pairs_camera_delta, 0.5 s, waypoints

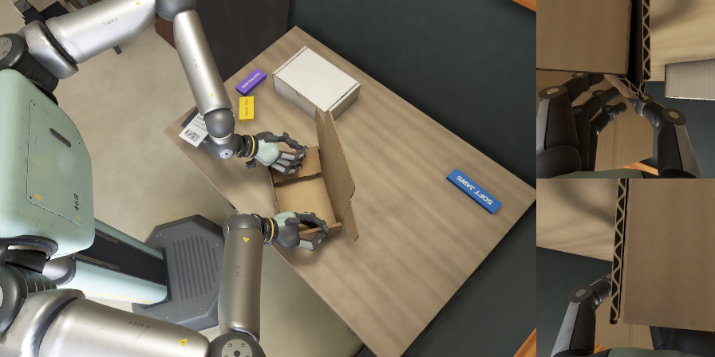R 139 140 904, 88 9 46, -18 -83 52, 4, tips 0 -6 143, 23 18 147, 0 16 147, -23 -8 141. L 87 -79 985, 86 4 51, -20 -89 40, 9, tips 0 11 144, 23 -36 146, 0 -16 148, -23 -4 145. Base. Camera 967, -11 -40 -91

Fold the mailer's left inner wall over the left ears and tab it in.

R: position x=+1 y=+5 z=+7 rotation rx=-1.1 ry=-0.5 rz=+0.2 grip=-4 thumb thumb_x=+0 thumb_y=+16 thumb_z=-8 index index_x=+0 index_y=-13 index_z=-4 middle middle_x=+0 middle_y=-12 middle_z=-4 ring ring_x=+0 ring_y=+3 ring_z=+1 | L: position x=+1 y=+0 z=+2 rotation rx=+0.2 ry=-0.3 rz=+0.0 grip=-9 thumb thumb_x=+0 thumb_y=-12 thumb_z=-5 index index_x=+0 index_y=+7 index_z=-1 middle middle_x=+0 middle_y=+14 middle_z=-5 ring ring_x=+0 ring_y=+4 ring_z=-2 | base forward=+0 left=+0 turn_left=+0.0
